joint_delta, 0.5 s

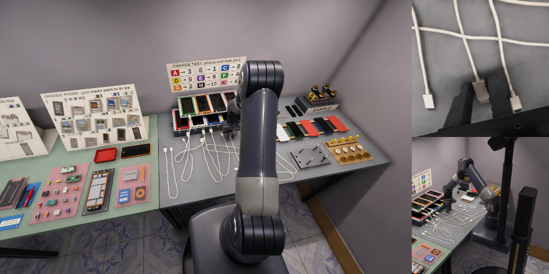R joints 12 56 81 0 44 -15, 541 -103 12, -1 0 -100, -6 100 0, 23. Torso joints 567. Base. Head -11 52. Camera 15 139 735, 60 -12 -79, -19 -98 0

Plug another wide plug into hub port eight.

R500500501500497501477 B500500500 E500500
